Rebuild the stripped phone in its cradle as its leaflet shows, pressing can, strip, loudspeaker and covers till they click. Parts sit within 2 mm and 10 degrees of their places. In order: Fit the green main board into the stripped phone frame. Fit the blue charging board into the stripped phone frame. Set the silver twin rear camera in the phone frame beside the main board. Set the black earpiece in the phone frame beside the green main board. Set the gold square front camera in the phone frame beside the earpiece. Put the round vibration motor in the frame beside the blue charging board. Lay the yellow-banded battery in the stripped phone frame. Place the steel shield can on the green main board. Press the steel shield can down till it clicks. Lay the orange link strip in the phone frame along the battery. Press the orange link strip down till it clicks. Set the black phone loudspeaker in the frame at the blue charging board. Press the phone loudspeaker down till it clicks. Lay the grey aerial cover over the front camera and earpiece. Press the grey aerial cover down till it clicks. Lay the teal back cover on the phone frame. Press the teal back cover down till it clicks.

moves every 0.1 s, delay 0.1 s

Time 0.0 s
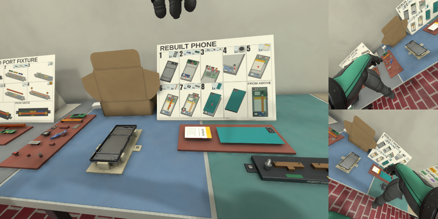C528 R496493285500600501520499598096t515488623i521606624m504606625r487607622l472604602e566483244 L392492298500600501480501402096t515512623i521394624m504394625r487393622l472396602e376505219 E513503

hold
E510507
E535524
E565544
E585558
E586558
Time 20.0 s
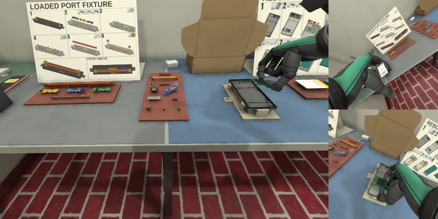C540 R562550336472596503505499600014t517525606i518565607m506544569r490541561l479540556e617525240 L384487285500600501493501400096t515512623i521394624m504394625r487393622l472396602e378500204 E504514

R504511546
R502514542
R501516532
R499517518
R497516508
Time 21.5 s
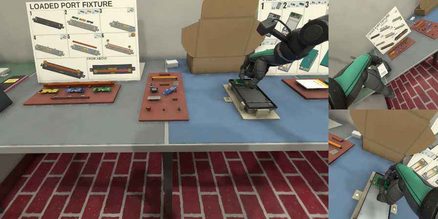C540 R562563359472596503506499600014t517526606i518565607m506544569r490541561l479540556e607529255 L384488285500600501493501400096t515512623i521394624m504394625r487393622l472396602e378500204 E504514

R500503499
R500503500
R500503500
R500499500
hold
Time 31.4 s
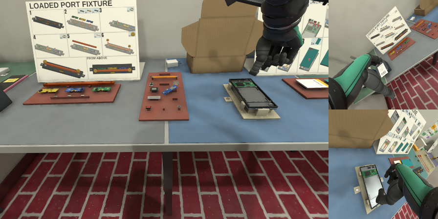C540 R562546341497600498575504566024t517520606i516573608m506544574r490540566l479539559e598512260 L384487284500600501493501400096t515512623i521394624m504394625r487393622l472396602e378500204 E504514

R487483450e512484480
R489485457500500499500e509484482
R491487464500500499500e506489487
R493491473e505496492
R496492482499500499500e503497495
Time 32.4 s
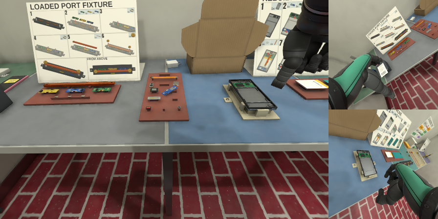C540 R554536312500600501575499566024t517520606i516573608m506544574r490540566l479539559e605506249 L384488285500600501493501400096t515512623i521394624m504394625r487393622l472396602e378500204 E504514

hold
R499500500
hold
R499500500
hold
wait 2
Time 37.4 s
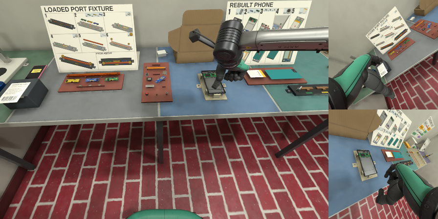C553 R549588351500600500571500571024t517520606i516573608m506544574r490540566l479539559e598518283 L380540313500600501499501400096t515512623i521394624m504394625r487393622l472396602e373518209 E500544

hold
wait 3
Lm500501500
Li498500500m500515500r500508501l500501501
Li496500500m500547485r500538496l502520507
Li495500500m501555465r502563471l505552498
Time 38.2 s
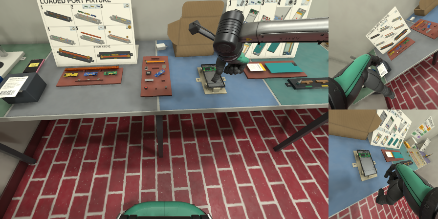C554 R549587351500600500571500571024t517520606i516573608m506544574r490540566l479539559e598518283 L380539313500600501500501400093t515512623i519394624m504413624r487406623l472400605e373518209 E500545

Lm502543453r502554450l507563471
Li498500500m502518464r502528451l505542452
Lr501505472
Lm501501494l500500482
Lr500499497
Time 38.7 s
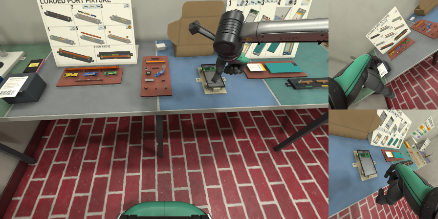C554 R549587351500600500571500571024t517520606i516573608m506544574r490540566l479539559e598518283 L380539313500600501500501400072t515512623i516395624m506456576r490460568l478461563e373518209 E500545

L506503502500501500500t500495501i500505501r500500499l501500498
L516509505500502499500t500489501i500511501r500500499
L529517509500504499500t500488501i500511501
L540523513500505499500t500489500i499512496
L547527515500506499500t500490494i499513487
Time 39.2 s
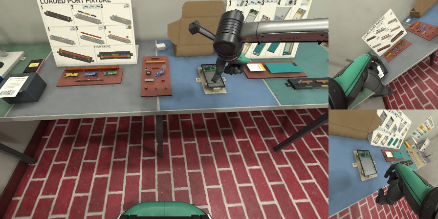C554 R549587351500600501571500571024t517520606i516573608m506544574r490540566l479539559e598518283 L389545316500600500495500400055t515501624i516406625m507456574r490460566l479461560e373518211 E500545

L548528515500507498500t500488487i501514483
L548527514500506498500t500488484i501511487
L548527514500506499500t501491487i502510494
L548527515500507499500t501489493i500503498
L548527515499506498500t501495498i501505500
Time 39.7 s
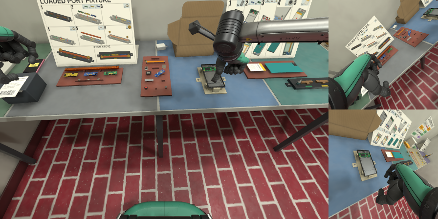C554 R549587351500600501571500571024t517520606i516573608m506544574r490540566l479539559e598518283 L416560324503600499483500401028t516484608i517427608m507456574r490460566l479461560e370524225 E500545

L548527515500506498500t500497499i500502499
L548527515500506499500t500493498i501509497m500500498r500500498l500499498
L548526515500506499500t500498500i500501500m499500500r501500500l500500499
L548526515500506498500t500497499i500505499m500500499r500500499l500500499e516528540
L548528514500507499500t500502501i499497502m500500501r500500501l500500501e519525538
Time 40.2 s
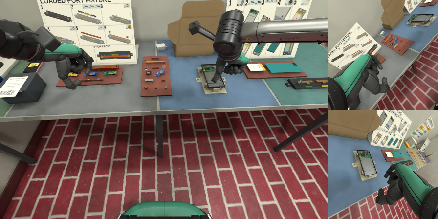C554 R549587351500600501571500571024t517520606i516573608m506544574r490540566l479539559e598518283 L442575332505600497472499404017t516475606i517432606m506456574r490460565l479461559e373541248 E500545

L546529514500506499500
L541530512500505499500
L532529510501504499500
L522525506501503499500
L513520503500502499500
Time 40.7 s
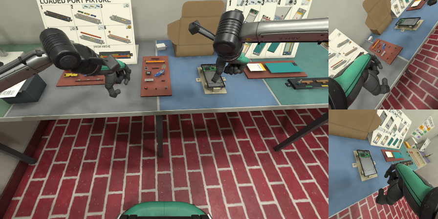C554 R549587351500600500571500571024t517520606i516573608m506544574r490540566l479539559e597518283 L464591339507600496463499407019t516477606i517430608m506456574r490460566l479461560e384554265 E500545

L507513502
L503506501
hold
hold
hold
hold
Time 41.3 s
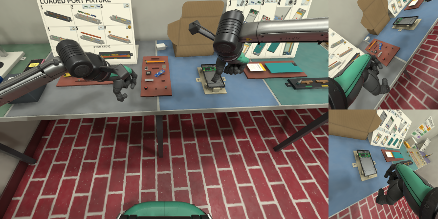C554 R549587351500600500571500571024t517520606i516573608m506544574r490540566l479539559e598518283 L467596340507600496461499408019t516477606i517430608m506456574r490460566l479461560e387557267 E500545

hold
B503498500
B508495500
B514491500
B520488500
B525485500
B529482500
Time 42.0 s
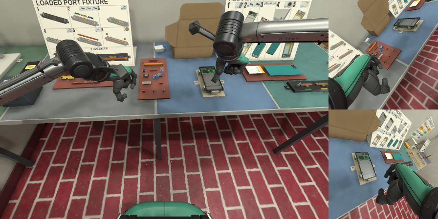C554 R549587351500600501571500571024t517520606i516573608m506544574r490540566l479539559e599518285 L467596340507600496461499408019t516477606i517430608m506456574r490460566l479461560e388557269 E500545

B533480500
B536478501
B537477501
B537477500
B537478500
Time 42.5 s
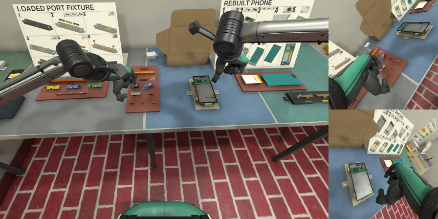C554 R549587351500600501571500571024t517520606i516573608m506544574r490540566l479539559e598518283 L467596340507600496461499408019t516477606i517430608m506456574r490460566l479461560e387557267 E500545

B536478500
B533480500
B530482500
B526484500
B521487500
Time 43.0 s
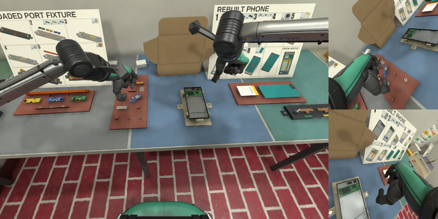C554 R549587351500600500571500571024t517520606i516573608m506544574r490540566l479539559e597518283 L467596340507600495461499408019t516477606i517430608m506456574r490460566l479461560e387557267 E500545

B515491500
B509494500
hold
hold
hold
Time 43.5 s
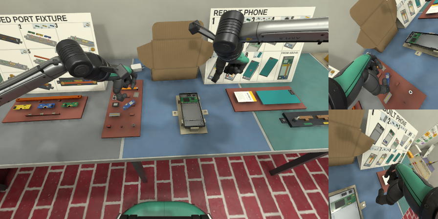C554 R549588351500600500571500571024t517520606i516573608m506544574r490540566l479539559e597518283 L467596340507600495461498408019t516477606i517430608m506456574r490460566l479461560e387557267 E500545

hold
hold
hold
hold
L500501500
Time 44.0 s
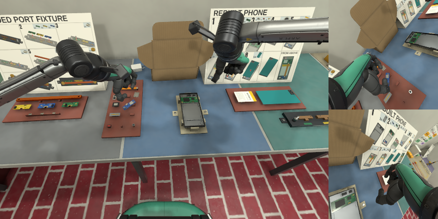C554 R549587351500600500571500571024t517520606i516573608m506544574r490540566l479539559e597518283 L467596340507600495461499408019t516477606i517430608m506456574r490460566l479461560e387557267 E500545

L499512502
L499524505
L500531506500501500500
L500533505
L499527502
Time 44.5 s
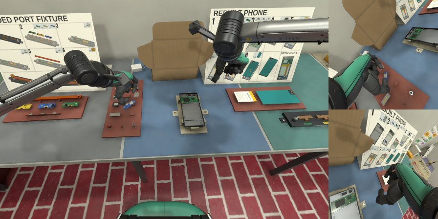C554 R549587351500600500571500571024t517520606i516573608m506544574r490540566l479539559e598518283 L467605342507600495461498408019t516477606i517430608m506456574r490460566l479461560e388560267 E500545

L499519500501500500500
L500510500
hold
hold
hold
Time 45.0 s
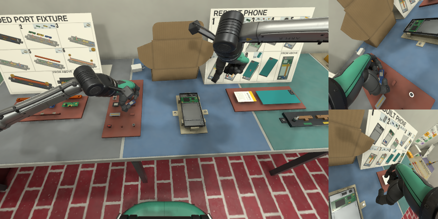C554 R549587351500600501571500571024t517520606i516573608m506544574r490540566l479539559e598518283 L467614342507600496460499408019t516477606i517430608m506456574r490460566l479461560e389563266 E500545

hold
L499490500500505501500t501498500i500502500
L498481501501512501500t501497499i501503499m500500499l500500499
L497484501502521502500t500498500i500501500m500501500l501500500
L496493501503529503500t500497499i500503499m500500499r500500499l500500499
L495497501504533503500t500500501i500499500m500500501r500500501l500500501
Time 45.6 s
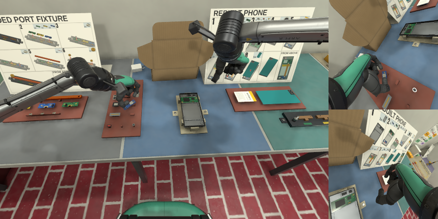C554 R549587351500600501571500571024t517520606i516573608m506544574r490540566l479539559e598518283 L466608343503600497440499420016t517475606i517432607m506457574r490460566l479461559e388560267 E500545

L495498501504535502500r500500501
L496499500504535502500t500501500
L496500500504534501500
L496500500504534501500r500500499
L496500500505535500500
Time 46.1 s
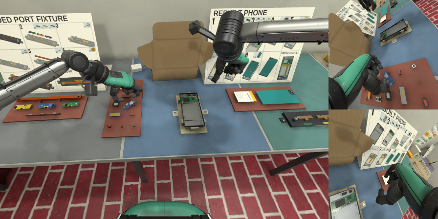C554 R549587351500600501571500571024t517520606i516573608m506544574r490540566l479539559e598518283 L463608343499600503406500466016t517474606i517431607m506456575r490460567l478461560e390559269 E500545

L495500501505535499500e512500514
L495501501505534499500e514499515
L496502501505534499500e517500516
L497503500504535498500e519500517
L496503500504534498500
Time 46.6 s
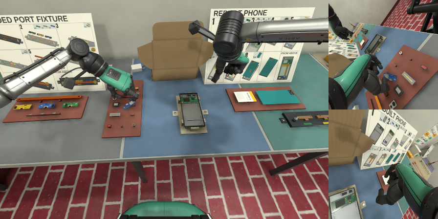C554 R549587351500600501571500571024t517520606i516573608m506544574r490540566l479539559e598518283 L461609344505599511405502531016t517475606i517431607m506456575r490460566l478461560e397560277 E500545

L496504501504533498500
L498507501503529498500
L499511502502523498500
L501515502501514499500
L502516501500507500500
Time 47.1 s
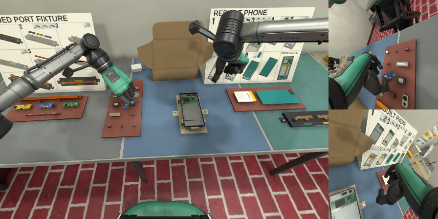C554 R549587351500600501571500571024t517520606i516573608m506544574r490540566l479539559e598518283 L460612344517598511436503577016t517475606i517431607m506456575r490460566l478461560e408560285 E500545

L501510501500503500500
hold
hold
hold
hold
L500500499
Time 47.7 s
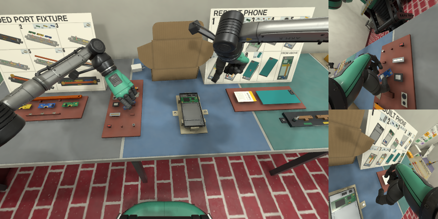C554 R549587351500600501571500571024t517520606i516573608m506544574r490540566l479539559e598518283 L461616345518598510442503581016t517475606i517431607m506456575r490460566l478461560e411561286 E500545

L500502499
L500504499
L500505499
L501506499500500499500
L501506500
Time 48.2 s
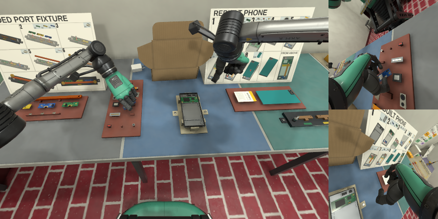C554 R549587351500600500571500571024t517520606i516573608m506544574r490540566l479539559e598518283 L461618344518598510442503581016t517475606i517431607m506456575r490460566l478461560e411561286 E500545

L501504500
L501504500
L501504500
L500503501
hold
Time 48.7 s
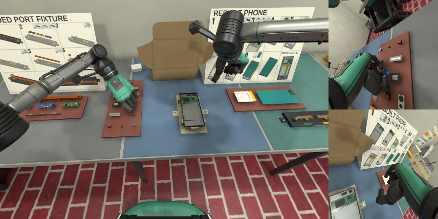C554 R549587351500600500571500571024t517520606i516573608m506544574r490540566l479539559e598518283 L462621344519598510442503581016t517475606i517431607m506456575r490460566l478461560e412563286 E500545

L500500500
Lt500498500i500502500
Lt500495500i500504500
Li500504500
Li500504500
Li501504500
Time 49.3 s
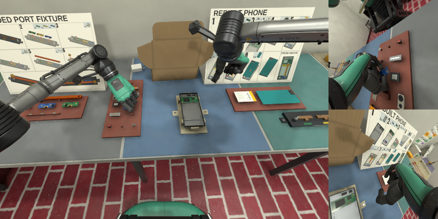C554 R549587351500600500571500571024t517520606i516573608m506544574r490540566l479539559e598518283 L462621344519598510442503581010t517470606i518435607m506456575r490460566l478461560e413563286 E500545

Lt500502500i500500501
Lt500501499i500501499m500500498r500500499l501500498
Lm500500497r500500497
Lt500498500i500503499m500500497l501500497
Lm500500497r500500497
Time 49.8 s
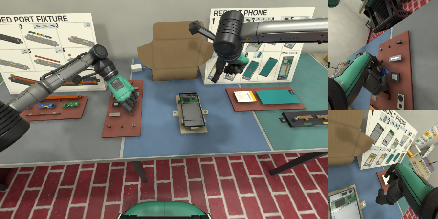C554 R549587351500600500571500571024t517520606i516573608m506544574r490540566l479539559e598518283 L461621344519598510442503581010t517471606i518436607m506456572r490460564l479461558e413563286 E500545

Lm500500497r500499498l500500498
L500498500t501498499m500500497r500499498l500499498
L500496500i501502499
L500494500i500502499
L500494500i500503499
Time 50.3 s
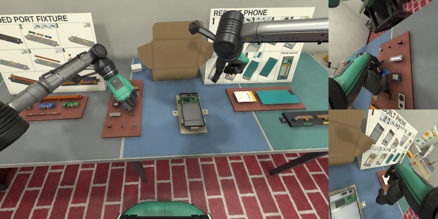C554 R549587351500600500571500571024t517520606i516573608m506544574r490540566l479539559e598518283 L461620344519598510442503581008t518469606i518437607m506456568r490459561l479460555e413562286 E500545

L500494500
L500495499
hold
hold
hold
R504488497500497500500 L502488498499495501500
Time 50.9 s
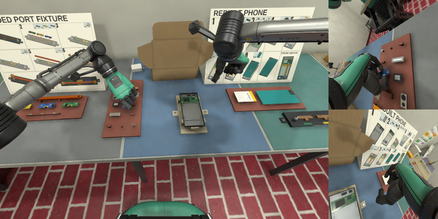C554 R549587351500600500571500571024t517520606i516573608m506544574r490540566l479539559e598518283 L461618344519598510442503581008t518469606i518438608m506456568r490459561l479460555e412562286 E500545

R508477494500494500500 L504476496498490502500e486492496
R516471487500489500500 L508469494498482503500
R523470482500484500500 L513470493497475504500
R527472480500481500500 L518475493495471504500
R528476479499480501500 L522482492494470504500
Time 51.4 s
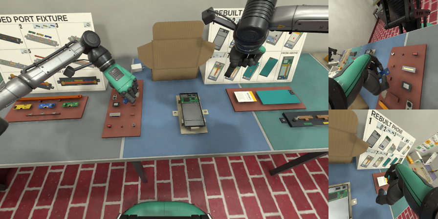C554 R555576346500600501558499581024t517520606i516573608m506544574r490540566l479539559e608515273 L465606342512599511423502563008t518469606i518438608m506456568r490459561l479460555e404559283 E500545

R529478479499480501500 L525489492494470503500
R529478479500480500500 L527495491494469503500
R529478478500479500500 L528498490494469502500e493499495
R529477478499479500500 L528499490494470501500
R529477479499480500500 L528499491494470500500
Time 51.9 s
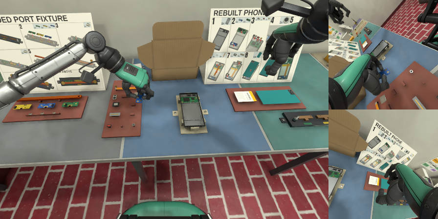C554 R571563334500600501524499597024t517520606i516573608m506544574r490540566l479539559e623522246 L478601338501600503401500510008t518469606i518438608m506456568r490459561l479460555e400559279 E500545

R528478480499480500500 L528500491494470500500t499499500
R524481483500482500500 L528500490494470499500
R520484486500486500500 L528500490494470498500
R515488489499490500500 L527500490494470498500
R511492492499492500500 L527500491494469497500
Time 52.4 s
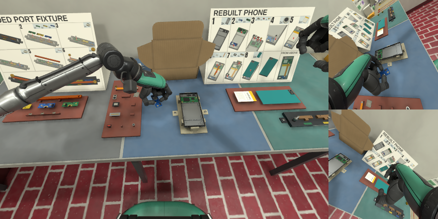C554 R585552324500600501490499599024t517520606i516573608m506544574r490540566l479539559e627532229 L493601332503600492411499455008t517469606i518437608m506456568r490459561l479460555e401560280 E500545

R506495496 L527500491495469496500
L527500490495470496500
L527500489496470496500
L527500489497469495500
L527500489497470495500e528515505
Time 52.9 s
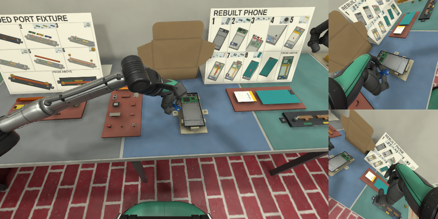C554 R588550322500600500483500599024t517520606i516573608m506544574r490540566l479539559e627533227 L510601326518598488454498411008t517469606i518437608m506456568r490459561l479460555e412569282 E500545

L527501490497471495500e531515505
L525505491498475495500e531515502
L521509493499480496500e527515500
L515510494500485498500e521511498
L511510496500490499500e515508498
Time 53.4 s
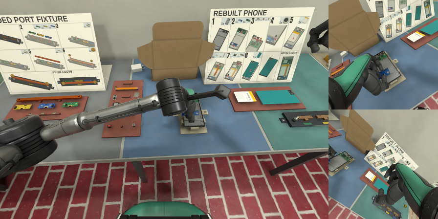C554 R588550322500600500483500599024t517520606i516573608m506544574r490540566l479539559e627533227 L524604322531595496498496400008t517469606i518437608m506456568r490459561l479460555e426576283 E500545

L506506498
L501503499500499500500
hold
hold
L500507500
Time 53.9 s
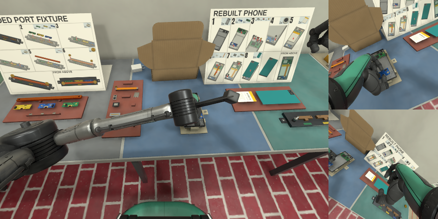C554 R588550322500600500483500599024t517520606i516573608m506544574r490540566l479539559e627533227 L526606321532595498505496400008t517469606i518437608m506456568r490459561l479460555e429577282 E500545

L499515501501501499500
L499515501
L499511500
L500506499
hold
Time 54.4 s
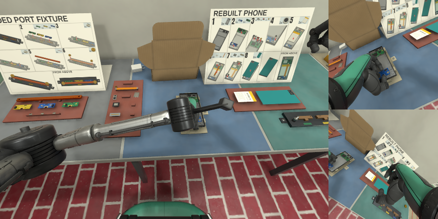C554 R588550322500600500483500599024t517520606i516573608m506544574r490540566l479539559e627533227 L526613321533595498504497400008t517469606i518437608m506456568r490459561l479460555e427579280 E500545

L500500500
hold
L500500500
L500502500498500500500
L500504500495500500500
L500504500495500499500
L500504501
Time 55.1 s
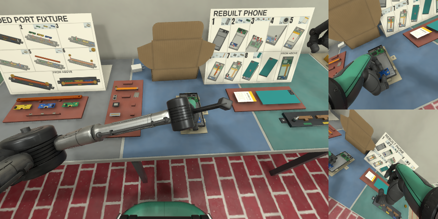C554 R588550322500600500483500599024t517520606i516573608m506544574r490540566l479539559e627533227 L526614321533594495504493400008t517469606i518437608m506456568r490459561l479460555e428580280 E500545

L500504501
L500503500
L500503499
L500503500
L500503500
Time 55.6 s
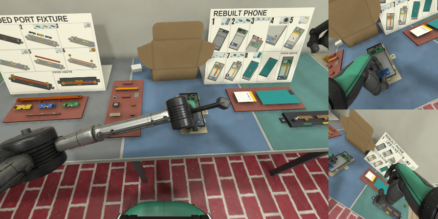C554 R588550322500600500483500599024t517520606i516573608m506544574r490540566l479539559e627533227 L526616321533594493504491400008t517469606i518437608m506456568r490459561l479460555e428580280 E500545

L500499500
hold
L500499500
hold
hold
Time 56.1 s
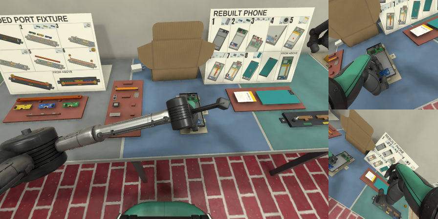C554 R588550322500600500483500599024t517520606i516573608m506544574r490540566l479539559e627533227 L526616321533594493504491400008t517469606i518437608m506456568r490459561l479460555e428580280 E500545

hold
hold
L500499500
hold
hold
Li500501500
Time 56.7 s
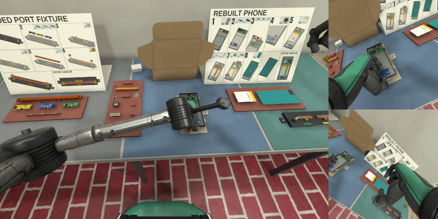C554 R588550322500600500483500599024t517520606i516573608m506544574r490540566l479539559e627533227 L526616321533594493504491400008t517469606i518437608m506456568r490459561l479460555e428580280 E500545

Lt500501500i500499500
Lt500502500
Lt500503501i500498500
Lt500503500i500497500
Lt499505500i499494500m500500502r500500502l500500501
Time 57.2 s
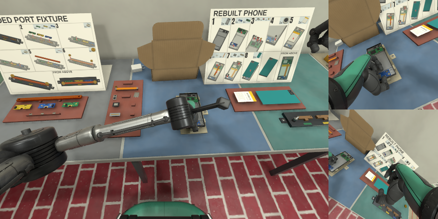C554 R588550322500600500483500599024t517520606i516573608m506544574r490540566l479539559e627533227 L526616321533594493504491400011t517472607i518436608m506456568r490459561l479460555e428580280 E500545

Lm500500504l500500502
Lt500502500m500500505
Lr500500502l500500502
L500499500
L500495500m500500501r500500502
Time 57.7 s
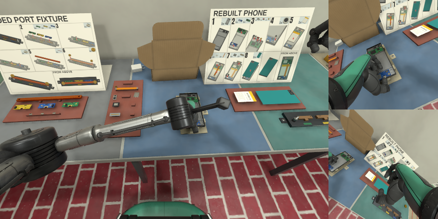C554 R588550322500600500483500599024t517520606i516573608m506544574r490540566l479539559e627533227 L526616321533594493504491400017t517475606i517430608m506456573r490459564l478460558e428580280 E500545

L499491500l500501501
L495488500r500500502
L492488499r500501501
L494492499l501500501
hold
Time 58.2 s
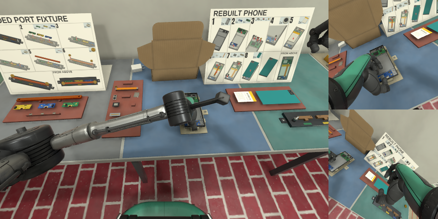C554 R588550322500600500483500599024t517520606i516573608m506544574r490540566l479539559e627533227 L523610321533594493504491400017t517475606i517430608m506457574r490460566l478461559e426579280 E500545

hold
L500500500
L498498500500500501500
L491490503500497501500t500497499i500503499m500500499r500500499l500500499
L483481507500494502500t500499500i500502500m500500501r499500500l500501500
L471479511501489504500t500498499i500502499m500500499r500500499l500500499
